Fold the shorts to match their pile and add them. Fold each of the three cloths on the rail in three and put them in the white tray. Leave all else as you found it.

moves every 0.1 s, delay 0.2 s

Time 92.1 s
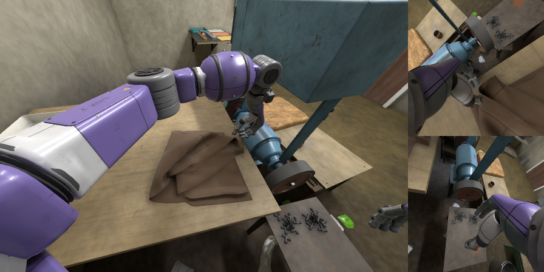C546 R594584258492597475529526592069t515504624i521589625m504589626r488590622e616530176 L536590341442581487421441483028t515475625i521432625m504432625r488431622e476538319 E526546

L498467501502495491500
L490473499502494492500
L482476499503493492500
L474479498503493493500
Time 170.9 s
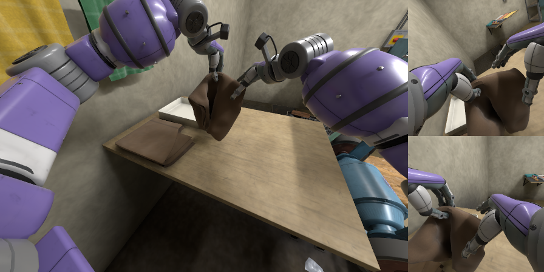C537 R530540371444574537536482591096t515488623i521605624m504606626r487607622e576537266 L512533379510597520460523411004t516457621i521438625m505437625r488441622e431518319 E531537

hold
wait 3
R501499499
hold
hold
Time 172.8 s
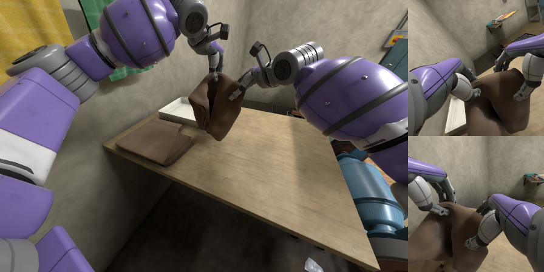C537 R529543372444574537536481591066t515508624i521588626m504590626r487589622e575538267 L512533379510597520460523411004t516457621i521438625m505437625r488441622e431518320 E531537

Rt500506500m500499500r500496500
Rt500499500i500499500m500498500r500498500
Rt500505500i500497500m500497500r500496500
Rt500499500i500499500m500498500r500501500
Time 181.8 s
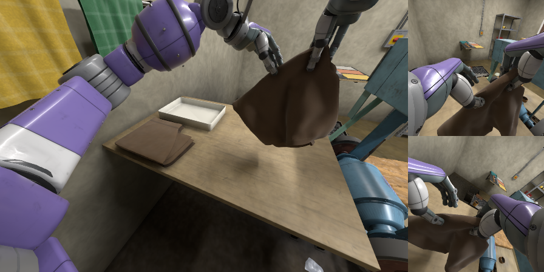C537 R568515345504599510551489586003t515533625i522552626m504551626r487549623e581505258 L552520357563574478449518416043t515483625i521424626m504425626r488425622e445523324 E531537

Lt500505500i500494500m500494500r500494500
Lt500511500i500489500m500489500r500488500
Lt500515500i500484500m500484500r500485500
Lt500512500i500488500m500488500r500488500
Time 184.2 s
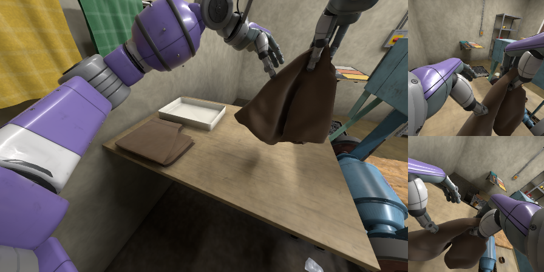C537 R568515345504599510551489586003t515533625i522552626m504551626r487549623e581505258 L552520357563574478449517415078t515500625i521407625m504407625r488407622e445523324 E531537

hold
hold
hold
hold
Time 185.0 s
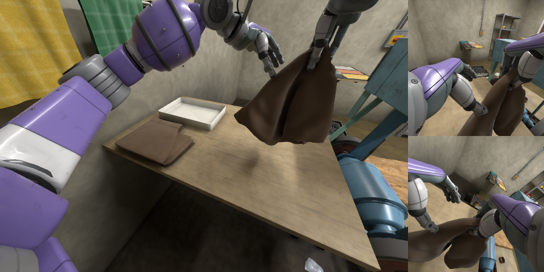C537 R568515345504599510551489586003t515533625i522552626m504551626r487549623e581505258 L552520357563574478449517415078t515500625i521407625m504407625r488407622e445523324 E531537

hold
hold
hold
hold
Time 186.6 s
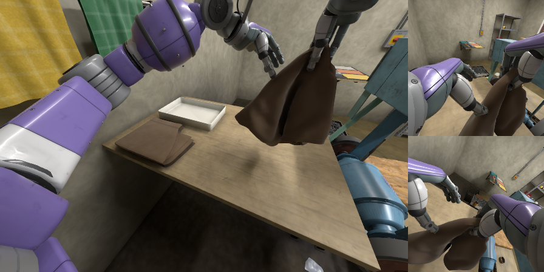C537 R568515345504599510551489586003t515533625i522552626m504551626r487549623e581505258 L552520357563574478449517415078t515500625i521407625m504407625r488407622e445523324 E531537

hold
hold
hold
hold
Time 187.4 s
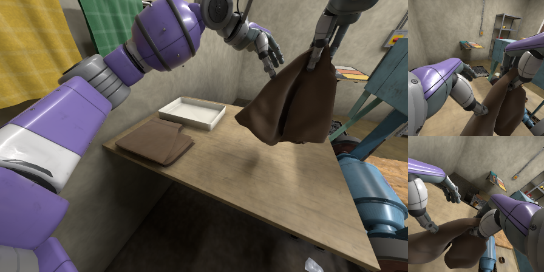C537 R568515345504599510551489586003t515533625i522552626m504551626r487549623e581505258 L552520357563574478449517415078t515500625i521407625m504407625r488407622e445523324 E531537

hold
hold
hold
hold
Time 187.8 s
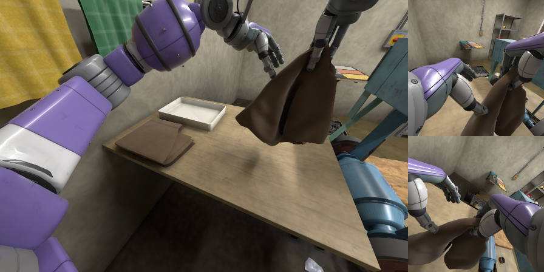C537 R568515345504599510551489586003t515533625i522552626m504551626r487549623e581505258 L552520357563574478449517415078t515500625i521407625m504407625r488407622e445523324 E531537

hold
hold
hold
hold
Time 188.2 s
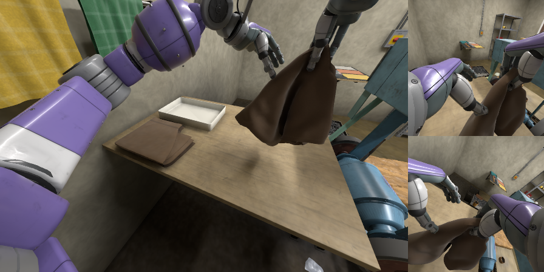C537 R568515345504599510551489586003t515533625i522552626m504551626r487549623e581505258 L552520357563574478449517415078t515500625i521407625m504407625r488407622e445523324 E531537

hold
L494503500t500505500i500495500m500495500r500495500
L487505501t500510499i500491500m500490500r500491500
L480508502i500493500m500490500r500491500
L476510501i500496500m500494500r500494500
L475512499i500498500e473505494
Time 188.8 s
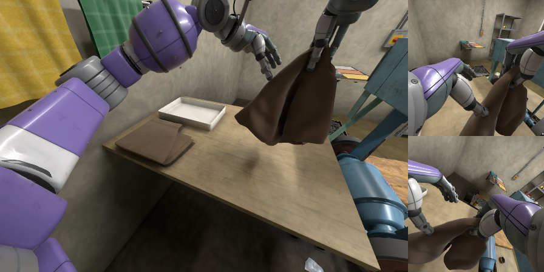C537 R568515345504599510551489586003t515533625i522552626m504551626r487549623e580505258 L549521357563574478450518415088t515505624i521402625m504402625r488402622e443524324 E531537

L477513498
L481514496498496501500
L485515493497492501500
L488515491496489501500
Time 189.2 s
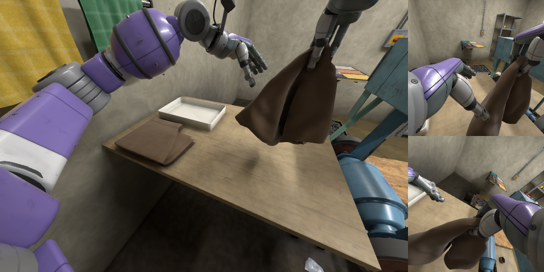C537 R568515345504599510551489586003t515533625i522552626m504551626r487549623e580505258 L539525357563574478450518415096t515510624i521397625m504396625r487396622e433526321 E531537

L489516490495487502500
L490517490495486503500
L491517490495486503500
L494517492495486502500
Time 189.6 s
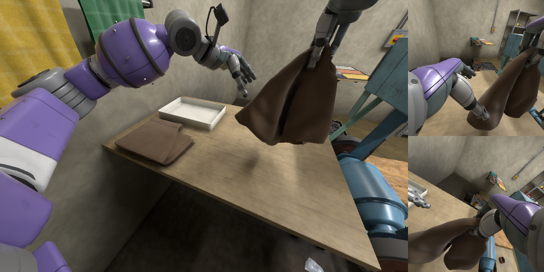C537 R568515345504599510551489586003t515533625i522552626m504551626r487549623e580505258 L534532354565574484463512408096t515510624i521398625m504396625r488396622e426528319 E531537

L497518494495487502500
L502520496497492501500
L508520497
L515520497
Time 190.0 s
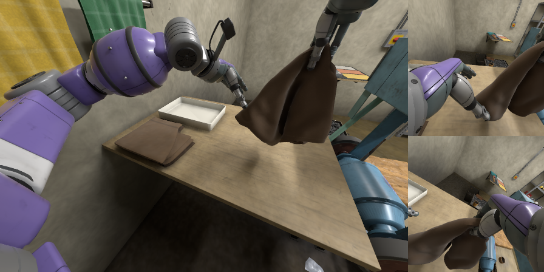C537 R568515345504599510551489586003t515533625i522552626m504551626r487549623e580505258 L531540350565575492483504402096t515510624i521398625m504396625r488396622e424529318 E531537

L519520498500500501500
L518516499
L514512499
L507506499e506500502
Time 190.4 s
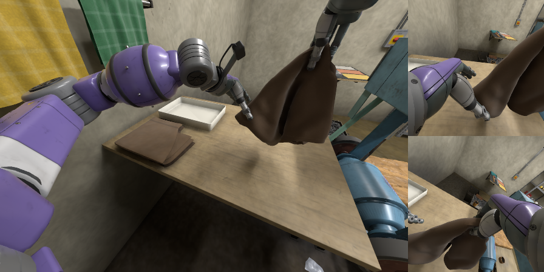C537 R568515345504599510551489586003t515533625i522552626m504551626r487549623e580505258 L536548349565576493485503401096t515510624i521398625m504396625r488396622e428532320 E531537

Le501497500
hold
hold
hold
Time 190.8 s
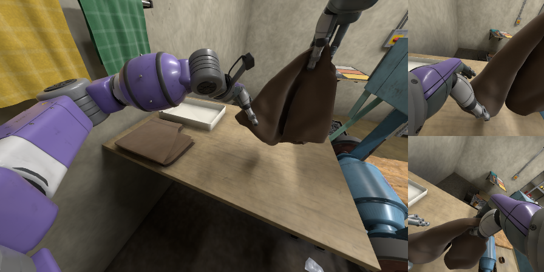C537 R568515345504599510551489586003t515533625i522552626m504551626r487549623e580505258 L540552349565576493485503401096t515510624i521398625m504396625r488396622e431533321 E531537

hold
hold
hold
hold
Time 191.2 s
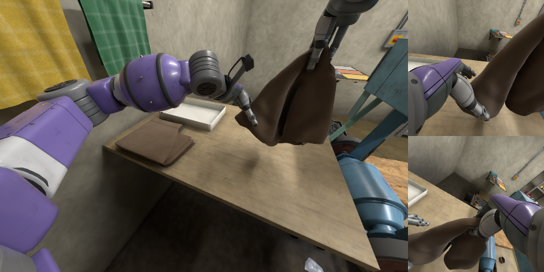C537 R568516345504599510551489586003t515533625i522552626m504551626r487549623e581505258 L540552349565576493485503401096t515510624i521398625m504396625r488396622e431533321 E531537

hold
hold
hold
Lt500494501i500501500m500503500r500502500
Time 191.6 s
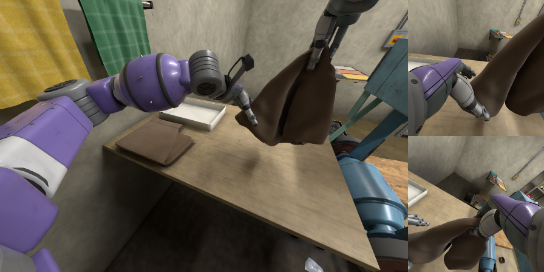C537 R568516345504599510551489586003t515533625i522552626m504551626r487549623e581505258 L540552349565576493485503401096t515510624i521398625m504396625r488396622e431533321 E531537

Lt500488501i500507500m500509500r500508500
Lt500486501i500509500m500512500r500511500
Lt500489500i500507499m500512500r500511500
Lt500490500i500508499m500512500r500511500
Lt500495500i500510500m500511500r500511500
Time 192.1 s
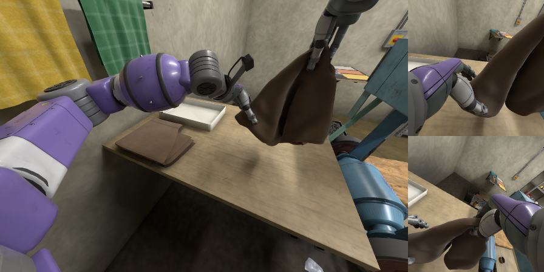C537 R568516345504599510551489586003t515533625i522552626m504551626r487549623e581505258 L540552349565576493485503401075t515497625i521407626m504406625r488405622e431533321 E531537

Lt500495500i500510500m500505500r500509500
Lt500497500i500505500m500504500
Li500503500
Lt500495500i500503500m500503500r500505500
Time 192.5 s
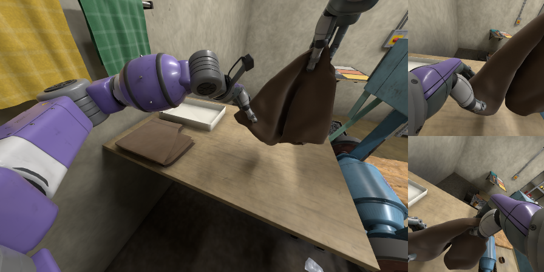C537 R568516345504599510551489586003t515533625i522552626m504551626r487549623e581505258 L540552349565576493485503401057t515489625i521418626m504417625r488418622e431533321 E531537

Lt501484498i500510499m500506499r500506500
Lt502476495i500515498m500509498r500506500
Lt502476494i500516497m500510498r500507499
Lt502478493i500515496m500511498r500508499
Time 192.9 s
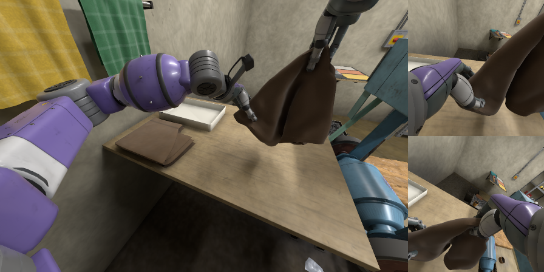C537 R568516345504599510551489586003t515533625i522552626m504551626r487549623e581505258 L540552349565576493485503401039t516478624i521425625m504423625r488423622e431533321 E531537

Lt501484495i500512497m500510499r500508500
Lt501489497i500510498m500509499r500507500
Lt501489496i499510498m500507499r500506500
Lt501487495i499512497m500507499r500506500
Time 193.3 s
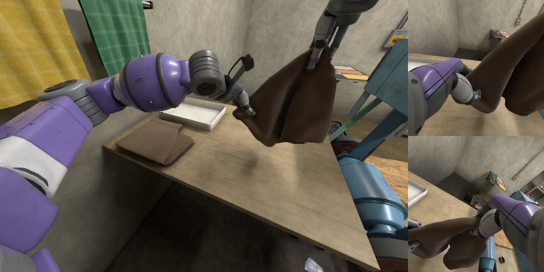C537 R568516345504599510551489586003t515533625i522552626m504551626r487549623e581505258 L540552349565576493485503401006t517458619i521439623m504435623r488432622e431533321 E531537

Lt501485494i499513496m501507499r500506500
Li500514496m501507499r500505500
Lt501483493i500515495m501508498r500504500
Lr500504500
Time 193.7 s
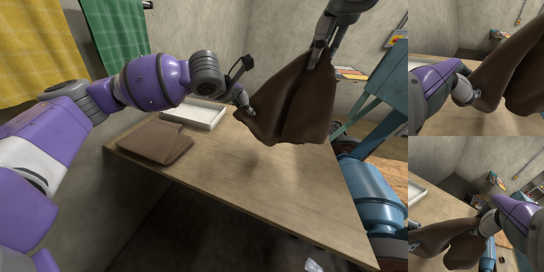C537 R568516345504599510551489586003t515533625i522552626m504551626r487549623e581505258 L540552349565576493485503401004t517459620i520440624m504439624r488440622e431533321 E531537

Lt501481492i499516494m500508497
Lm500508497r500503500
Lt501480491i499517494m500509497
Lr500503499
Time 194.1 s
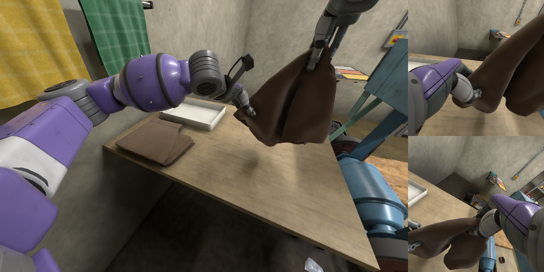C537 R568516345504599510551489586003t515533625i522552626m504551626r487549623e581505258 L540552349565576493485503401003t517459621i520441625m504441624r488443622e431533321 E531537

Lt501479491
Li500518493m500509496
Lt502478490r500502500
Lm501510496r500503500
Lt501477490m501510496
hold
Li499519493
Lt501477489m500510495
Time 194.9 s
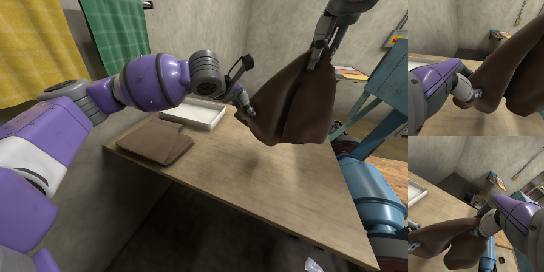C537 R568516345504599510551489586003t515533625i522552626m504551626r487549623e581505258 L540552349565576493485503401003t517460622i521441625m504442625r487446622e431533321 E531537

Li499520492m500511495r500502499
Lt501476489r500503499
hold
hold
hold
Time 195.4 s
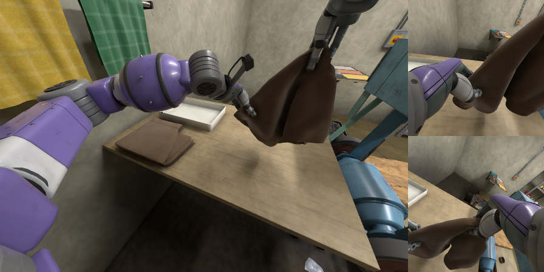C537 R568516345504599510551489586003t515533625i522552626m504551626r487549623e581505258 L540552349565576493485503401003t517460623i521441626m503443625r487448622e431533321 E531537

Lt502475488
hold
R501500499501500501500 L500499503501501501500
R502500499502501501500 L499497507503502503500
R503501499503502502500 L499495512505504505500
R503501499504502503500 L499494515506505507500
R504502499504502504500 L499493516507506508500
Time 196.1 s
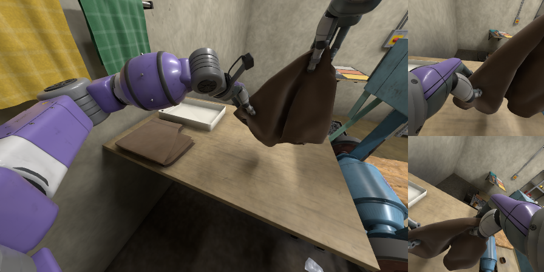C537 R569516345503599512552488585003t515533625i522552626m504551626r487549623e582506257 L540551351562578493483506402003t517460623i521441626m503443625r487448622e432532321 E531537

R504503500504502504500 L500493517507506508500
R503503500504502504500 L500492517507506508500
R503503500504502504500 L500492517507506509500
R503504500505502504500 L501491517508506509500
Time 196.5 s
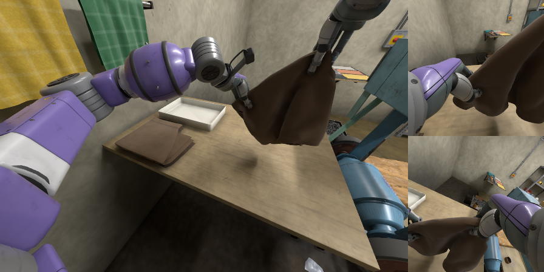C537 R570517345499598518555486583003t515533625i522552626m504551626r487549623e585508256 L539549359553585496473513405003t517460623i521441626m503443625r487448622e434530322 E531537

R502504500505502504500 L501491517508506508500
R502504500504503504500 L501491517508506508500
R501505500504503503500 L501490516507505508500
R502505500504502503500 L502490515507505508500t501475488
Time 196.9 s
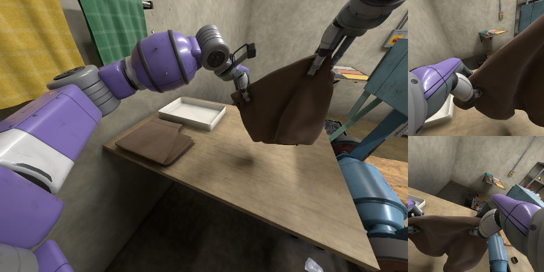C537 R571519346494597525558484580003t515533625i522552626m504551626r487549623e589512254 L539545366541591502462519409003t518460623i521441626m503443625r487448622e439527323 E531537

R502505501505502504500 L502490515507506508500
R501506501505502504500 L503490515507506508500
R500506501504502504500 L502490515508506508500e512488500
R500506502504502504500 L503489514508506508500
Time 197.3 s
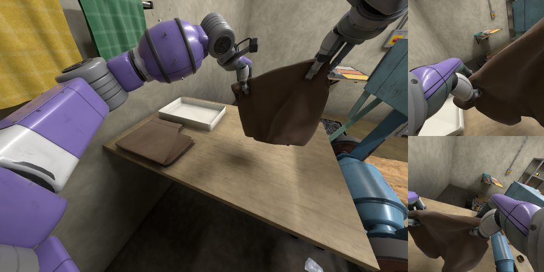C537 R571521346490594531562482576003t514533625i522552626m504551626r487549623e592515253 L539542373530595508452522415003t518460623i521441626m503443625r487448622e444524324 E531537

R499506502505502503500 L503489514507506508500
R499506502505503503500e505505496 L504490514507505508500
R499507503504503504500 L505489513508505508500
R499507503504502504500 L505489513508506508500
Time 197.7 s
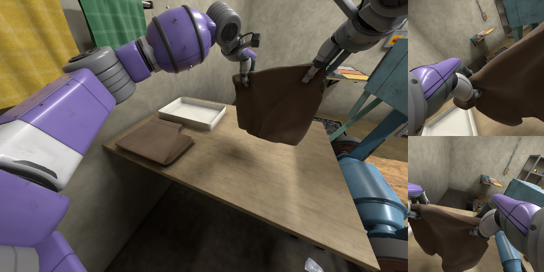C537 R571524347486592538565480573003t514533625i522552626m504551626r487549623e594519251 L540537380520597516442524423003t518460623i521441626m503443625r487448622e450519324 E531537

R499507503504502504500 L504489513508506508500
R498507504504502503500 L504489512507506508500
R498507503504502503500 L504490511507505507500
R498506503503502503500 L504492509506504506500
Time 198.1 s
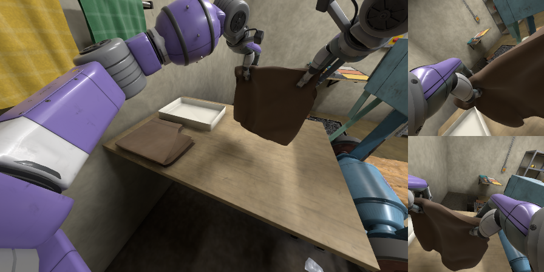C537 R570527349482588544569479569003t514533625i522552626m504551626r487549623e595522251 L542533385510596525432525431003t518460623i521441626m503443625r487448622e457516323 E531537

R499504502502502502500 L503494507504503505500
L501496504
R500500500501500500500
hold
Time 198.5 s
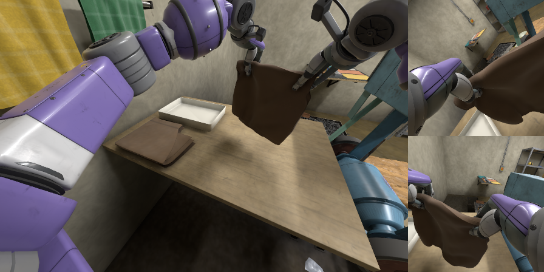C537 R569529351481586548572479567003t514533625i522552626m504551626r487549623e596525251 L543530389503595531426523437003t518460623i521441626m503443625r487448622e463514323 E531537

hold
hold
hold
hold
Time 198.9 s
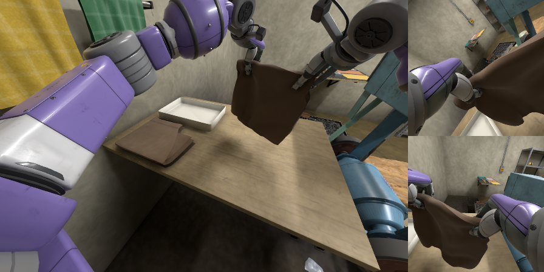C537 R569529351480585549571478567003t514533625i522552626m504551626r487549623e596525251 L543530389503595531426523437003t518460623i521441626m503443625r487448622e463513323 E531537

hold
hold
hold
hold
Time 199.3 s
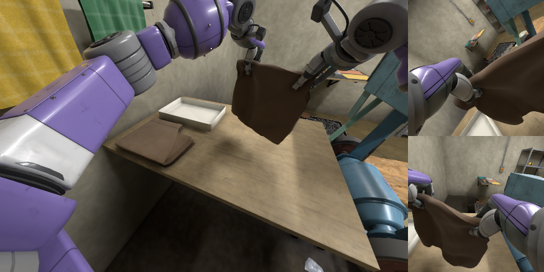C537 R569529351480585549571478567003t514533625i522552626m504551626r487549623e596525251 L543530389503595531426523437003t518460623i521441626m503443625r487448622e463513323 E531537

hold
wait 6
B501500502
B502500510
R500500499 B504499524
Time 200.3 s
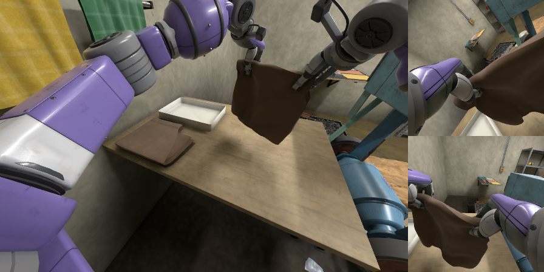C537 R569529351480585549571478567003t514533625i522552626m504551626r487549623e596525251 L543530389503595531426523437003t518460623i521441626m503443625r487448622e463513323 E531537

B506498539
B508497553
B509497561
B510498569
